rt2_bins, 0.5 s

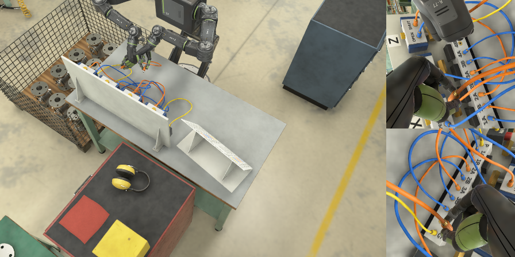R 498 -90 945, 65 -43 -62, 35 90 -26, 3, tips 14 33 124, 17 57 126, 6 45 63, -10 42 56, -22 41 51. L 485 70 1036, 56 45 -69, -48 86 17, 2, tips 15 -35 124, 16 -59 126, 7 -45 63, -10 -43 56, -22 -42 51. Base. Camera 1372 946 2550, -41 -24 -88, -56 83 3

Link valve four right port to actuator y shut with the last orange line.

0 192 136 97 130 145 180 255 129 128 128 128 128 128 128 128 128 128 128 128 128 128 128 196 62 141 135 147 57 254 128 128 128 128 128 128 128 128 128 128 128 128 128 128 128 128 128 128
